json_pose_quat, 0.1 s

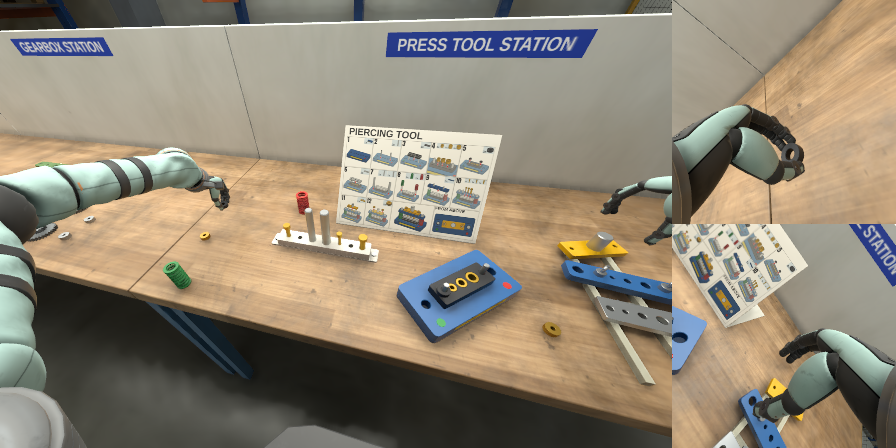R 562 -402 222, 0 0 -100, 97 26 0, 64, tips 13 1 104, 20 78 105, 6 78 105. L 608 507 86, 0 1 -100, -95 -30 0, 22, tips 13 -21 104, 20 -54 105, 6 -56 105. Base. Camera 142 21 518, 71 20 -68, 24 -97 -3
{"right": {"position": [0.562, -0.402, 0.222], "rotation": [0.003, -0.609, -0.793, -0.001], "gripper": 0.064, "thumb": [0.013, 0.001, 0.104], "index": [0.020, 0.078, 0.105], "middle": [0.006, 0.078, 0.105]}, "left": {"position": [0.608, 0.507, 0.086], "rotation": [0.003, -0.805, 0.593, 0.000], "gripper": 0.022, "thumb": [0.013, -0.021, 0.104], "index": [0.020, -0.054, 0.105], "middle": [0.006, -0.056, 0.105]}, "base": [0.000, 0.000, 0.000]}

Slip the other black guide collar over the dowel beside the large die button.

{"right": {"position": [0.562, -0.402, 0.221]}, "left": {"position": [0.609, 0.507, 0.102], "rotation": [0.002, -0.805, 0.593, 0.001], "gripper": 0.007, "thumb": [0.014, -0.033, 0.102], "index": [0.019, -0.049, 0.104], "middle": [0.006, -0.051, 0.103]}}
